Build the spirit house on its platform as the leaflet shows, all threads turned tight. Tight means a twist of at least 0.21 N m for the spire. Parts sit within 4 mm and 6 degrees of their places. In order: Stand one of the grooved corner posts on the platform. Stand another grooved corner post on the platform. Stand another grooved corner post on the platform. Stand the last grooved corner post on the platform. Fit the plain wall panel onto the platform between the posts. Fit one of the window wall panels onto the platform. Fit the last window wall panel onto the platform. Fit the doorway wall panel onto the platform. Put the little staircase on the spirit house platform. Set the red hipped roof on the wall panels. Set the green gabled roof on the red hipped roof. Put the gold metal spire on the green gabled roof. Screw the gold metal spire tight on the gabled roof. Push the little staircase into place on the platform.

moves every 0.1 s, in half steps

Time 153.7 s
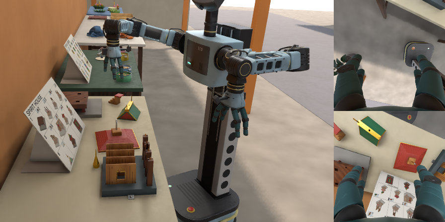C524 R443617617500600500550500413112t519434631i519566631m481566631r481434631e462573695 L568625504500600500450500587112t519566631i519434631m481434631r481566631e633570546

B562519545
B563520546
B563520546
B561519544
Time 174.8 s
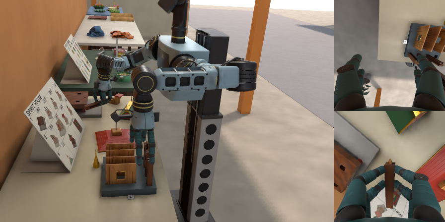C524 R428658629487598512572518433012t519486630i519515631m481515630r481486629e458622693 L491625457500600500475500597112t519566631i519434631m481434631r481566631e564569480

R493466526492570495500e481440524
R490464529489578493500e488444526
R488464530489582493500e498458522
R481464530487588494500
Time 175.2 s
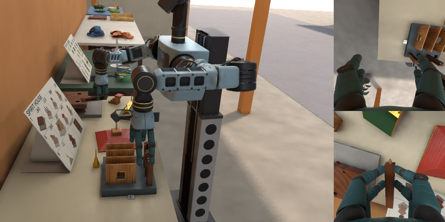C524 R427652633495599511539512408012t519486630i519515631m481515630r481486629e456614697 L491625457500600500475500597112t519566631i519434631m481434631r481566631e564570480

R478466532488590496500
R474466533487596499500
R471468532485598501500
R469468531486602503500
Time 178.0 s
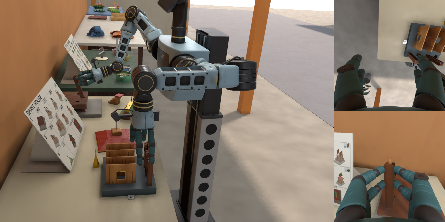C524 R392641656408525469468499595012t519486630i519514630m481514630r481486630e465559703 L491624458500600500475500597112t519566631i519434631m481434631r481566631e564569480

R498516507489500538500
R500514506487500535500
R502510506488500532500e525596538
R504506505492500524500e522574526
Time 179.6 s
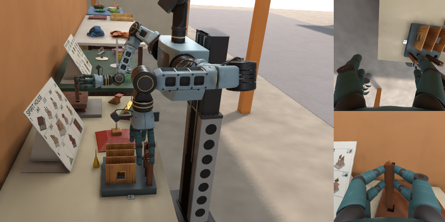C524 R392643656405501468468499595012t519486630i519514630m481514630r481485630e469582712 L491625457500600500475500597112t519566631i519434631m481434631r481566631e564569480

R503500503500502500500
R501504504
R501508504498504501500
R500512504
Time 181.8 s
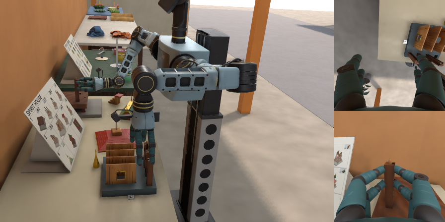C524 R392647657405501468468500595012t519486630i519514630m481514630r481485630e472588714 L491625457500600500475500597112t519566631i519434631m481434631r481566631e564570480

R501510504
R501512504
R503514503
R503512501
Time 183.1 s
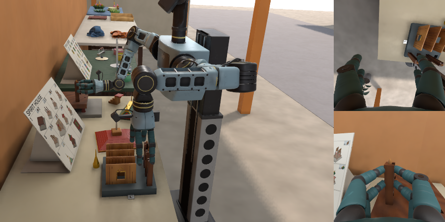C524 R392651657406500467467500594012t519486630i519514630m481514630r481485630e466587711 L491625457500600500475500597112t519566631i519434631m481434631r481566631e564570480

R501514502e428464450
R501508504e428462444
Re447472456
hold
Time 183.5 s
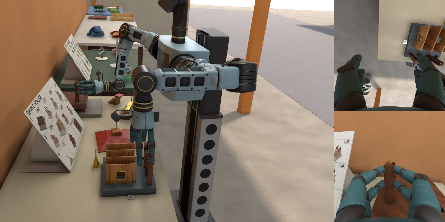C524 R392652657406500467467500594012t519486630i519514630m481514630r481485630e456582703 L491625457500600500475500597112t519566631i519434631m481434631r481566631e564570480

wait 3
Rt500520491i500467479m500468481r500530483
Rt500507498i500487495m500488496r500511496
Rt500499500i500501500m500501500r500499500
Rt500497500i500503500m500503500r500497500
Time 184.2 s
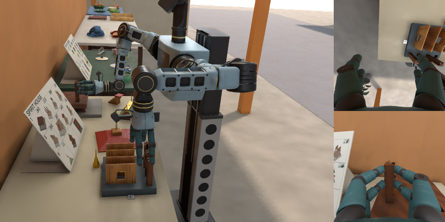C524 R392652657405500467467500595015t519484631i519516631m481516630r481484630e454581702 L491625457500600500475500597112t519566631i519434631m481434631r481566631e564570480

Rt500495500i500505500m500505500r500496500
Rt500492500i500508500m500508500r500492500
Ri500508500r500492500
Ri500505500r500495500
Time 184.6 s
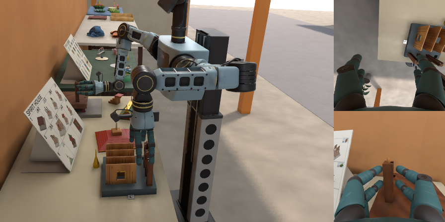C524 R392653657405501468468500595030t519477631i519523631m481522630r481477630e455581702 L491625457500600500475500597112t519566631i519434631m481434631r481566631e564570480

R505498502
R517492506
R530480512m500501501r500500501e530486523
R544462516e553474538
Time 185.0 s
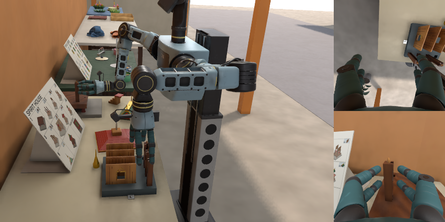C524 R394652658405501468468500595033t519475631i519525631m481525631r481475631e456581703 L491625457500600500475500597112t519566631i519434631m481434631r481566631e564570480

R551448517e556458535
R555436516
R555428516
R553424516
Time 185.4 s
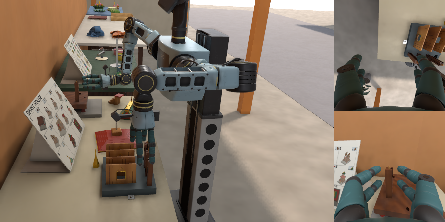C524 R402643661406502467467500595033t519475631i519525631m481525631r481475631e462571706 L491624458500600500475500597112t519566631i519434631m481434631r481566631e564570480

R550424520
R544430520e503416463
R539440518e504432464
R526460512
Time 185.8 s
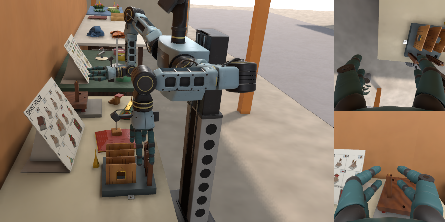C524 R409632663405502467467500595033t519475631i519525631m481525631r481475631e463557700 L491625457500600500475500597112t519566631i519434631m481434631r481566631e564570480

hold
hold
hold
hold
hold
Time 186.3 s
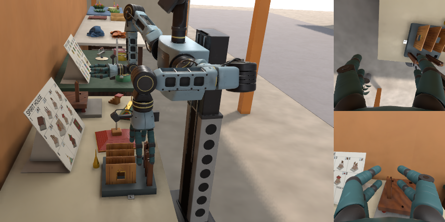C524 R411629664405501468468500595033t519475631i519525631m481525631r481475631e463554699 L491625457500600500475500597112t519566631i519434631m481434631r481566631e564570480

R503500501
R500506500504500499500e511504511
R497516499509500495500e521510522
R496528495514498493500e535518536
R494538489517496489500e545530547
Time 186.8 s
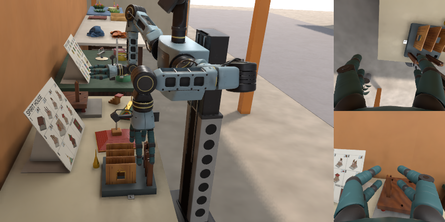C524 R410632664405504468468497595033t519475631i519525631m481525631r481475631e466556702 L491625457500600500475500597112t519566631i519434631m481434631r481566631e564570480

R493550477523490487500e554544554
R495560457526482484500e560560559
R498568430528470483500e561578560
R503572399530458484500e555600556
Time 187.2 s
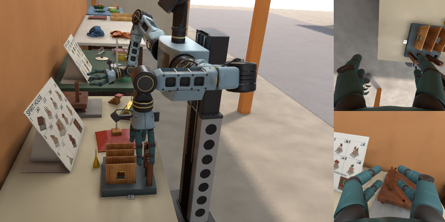C524 R409641658409515462460487591033t519475631i519525631m481525631r481475631e475565711 L491625457500600500475500597112t519566631i519434631m481434631r481566631e564570480

R510568360532442488500e540618545
R521558321535424496500e521638528
R537540285536406506500
R560516260539388519500e472648487
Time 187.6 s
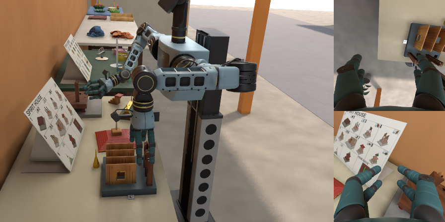C524 R411651633427528437432474568033t519475631i519525631m481525631r481475631e480586717 L491624458500600500475500597112t519566631i519434631m481434631r481566631e564570480

R585494248541372536500e443642462
R612474251543358552500e412624437
R634462271546346571500e387604410
R649460304549340584500e369574389
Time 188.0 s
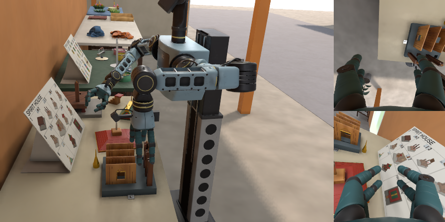C524 R426650593477535409415447501033t519475631i519525631m481525631r481475631e469607709 L491624457500600500475500597112t519566631i519434631m481434631r481566631e564570480

R653464349548338595500e363540372
R640474401550340601500e365506361
R615484448552344604500e374472357
R584492486556352603500e389448356
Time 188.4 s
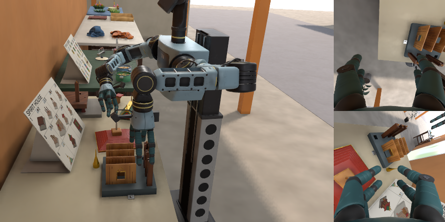C524 R450646573527561425483427434033t519475631i519525631m481525631r481475631e448611689 L491625457500600500475500597112t519566631i519434631m481434631r481566631e564570480

R550494513558364598500e406428358
R518490530560378591500e426418370
R495482538558396581500e445414382
R479476540554412570500e462416399
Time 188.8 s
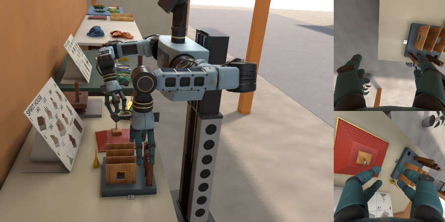C524 R456646576525592469563461433033t519475631i519525631m481525631r481475631e435600669 L491625457500600500475500597112t519566631i519434631m481434631r481566631e564570480

R475474537547430557500e477428415
R475474531538448545500
R482480522529466532500
R489486515
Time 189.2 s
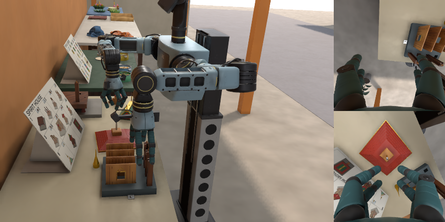C524 R452642581504600496589495454033t519475631i519525631m481525631r481475631e432590658 L491625457500600500475500597112t519566631i519434631m481434631r481566631e564570480

hold
hold
hold
hold
R503500501
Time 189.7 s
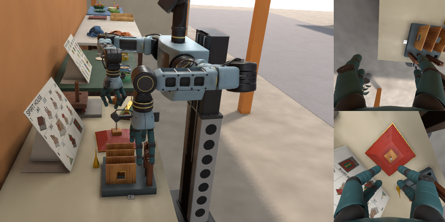C524 R451641582500600500590500457033t519475631i519525631m481525631r481475631e432588657 L491625457500600500475500597112t519566631i519434631m481434631r481566631e564570480

B501501504
B502502515
B504504530
B506506544
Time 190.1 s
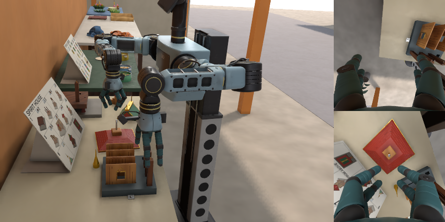C524 R451641577500600500592500462033t519475631i519525631m481525631r481475631e429588651 L498624454500600500469500595112t519566631i519434631m481434631r481566631e568570480

B508508555
B509509565
B510510572
B511510577
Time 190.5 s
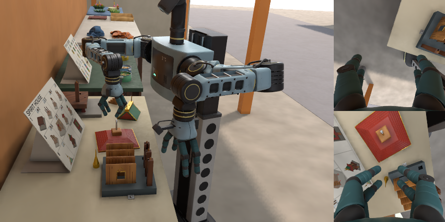C524 R454642557500600500598500480033t519475631i519525631m481525631r481475631e419588628 L523625445500600500452500588112t519566631i519434631m481434631r481566631e586570484

B511511579
B511511579
B511510575
B510509568
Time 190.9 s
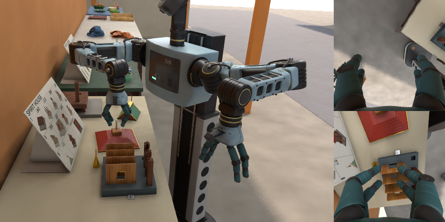C524 R462641535500600500600500502033t519475631i519525631m481525631r481475631e412588596 L554625441500600500434500575112t519566631i519434631m481434631r481566631e607570493

B508508558
B506507546
B505505533
B503503520
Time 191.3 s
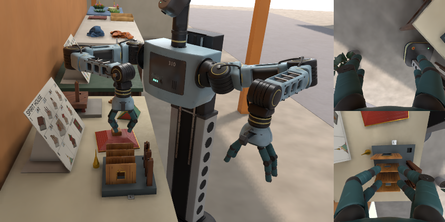C524 R469641524500600500599500514033t519475631i519525631m481525631r481475631e412588576 L572625442500600500425500567112t519566631i519434631m481434631r481566631e619570501

hold
hold
hold
hold
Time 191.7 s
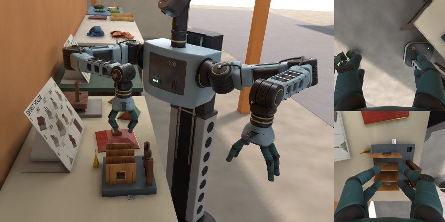C524 R469641524500600500599500515033t519475631i519525631m481525631r481475631e412588575 L572624443500600500425500566112t519566631i519434631m481434631r481566631e620570502

hold
R511500490t500499500m500499499r500501499
R520502476t500503499i500495499m500493498r500507498
R538504454t500499500i500501500m500499499r500501499
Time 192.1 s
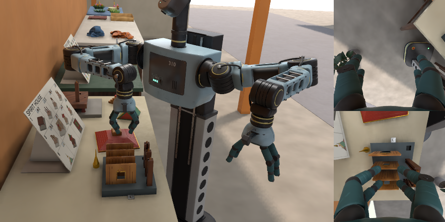C524 R471642521500600500599500515031t519476630i519523630m481522630r481478630e413588573 L572625442500600500425500566112t519566631i519434631m481434631r481566631e620570502

R553504435t500504499i500494498m500493498r500507498
R571504412t500500501i500501501m500502501r500497501
R583502395t500500501
R593504387
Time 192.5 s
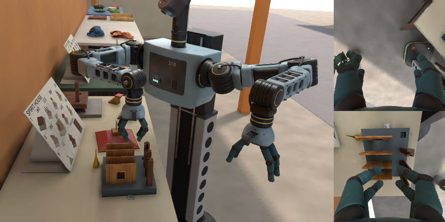C524 R482642507500600502599500515031t519476631i519523631m481522631r481477631e423589560 L572625442500600500425500566112t519566631i519434631m481434631r481566631e620570502

R595506387496498501500
R588516400e612500426
R575526417
R555534443
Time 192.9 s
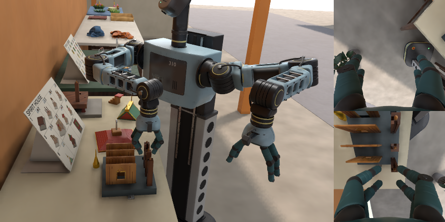C524 R495645491499600501599500515032t519476631i519524631m481523631r481476631e441589547 L572625442500600500425500566112t519566631i519434631m481434631r481566631e620570502

R535534467496500499500
R518526486
hold
hold
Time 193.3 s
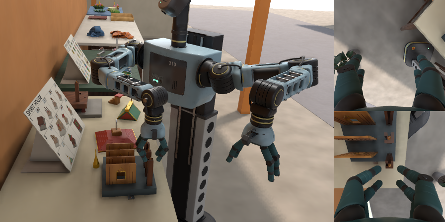C524 R498649488500600500599500515032t519476631i519524631m481523631r481476631e447591545 L572625442500600500425500566112t519566631i519434631m481434631r481566631e620570502

hold
hold
R500518502
R499538504
R499554504
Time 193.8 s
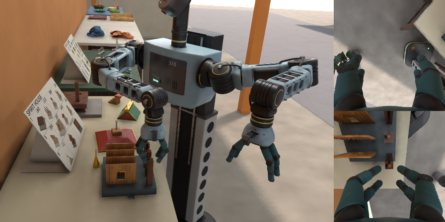C524 R498652488500600500599500515032t519476631i519524631m481523631r481476631e447593545 L572625442500600500425500566112t519566631i519434631m481434631r481566631e620570502

R499554504t500506500i500494500m500494500r500506500
R501540504t500512500i500488500m500488500r500512500
R501522504500498500500t500512500i500488500r500512500
Rt500508497i500487496m500487496r500513496
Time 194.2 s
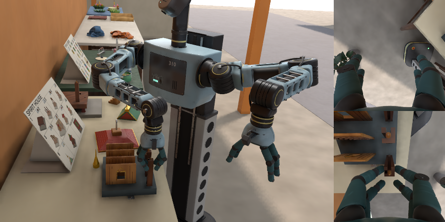C524 R498659488500600500599500515016t519485632i519517632m481515631r481485631e447596545 L572625442500600500425500566112t519566631i519434631m481434631r481566631e620570502

R500500502t500518490i500471484m500473485r500527485
Rt500528483i500458470m500463472r500537472
R500496502t500529482i500458468m500468474r500532474
R500480502t500529482i500457467m500468474r500532474
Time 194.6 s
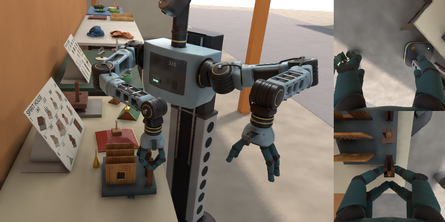C524 R498659488500600500599500516012t519486630i519514631m481505627r481495627e448596545 L572625442500600500425500566112t519566631i519434631m481434631r481566631e620570502

R500458502
R500434502i500457466
R498414501500502500500e496458499
R486390497500506500500e494444499
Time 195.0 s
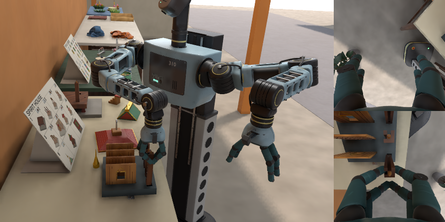C524 R498651488500600500599500516012t519487629i519515631m481505627r481495627e447593545 L572625442500600500425500566112t519566631i519434631m481434631r481566631e620570502

R473370491500510500500e496436499
R449358492500516500500e481432510
R424356500500520500500
R398370523500524500500
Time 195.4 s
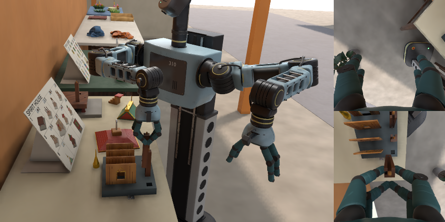C524 R492630486500600500600500509012t519487629i519515631m481505627r481495627e444583546 L572625442500600500425500566112t519566631i519434631m481434631r481566631e620570502

R379388549502526500500
R372412580502530500500e394452579
R372434605502532500500e388456596
R377454625502532500500e386468614
